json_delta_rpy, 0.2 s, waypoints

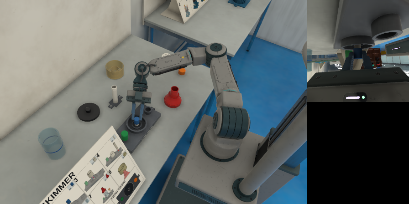R 438 30 829, -30 80 -52, -94 -35 0, 23. Base. Camera 136 618 1739, 23 -60 -77, -90 -42 6

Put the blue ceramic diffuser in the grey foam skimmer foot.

{"arm": {"position": {"x": -0.9, "y": 0.2, "z": -5.9}, "rotation": {"roll": 0.0, "pitch": 0.2, "yaw": 0.1}, "grip": 0.00}}
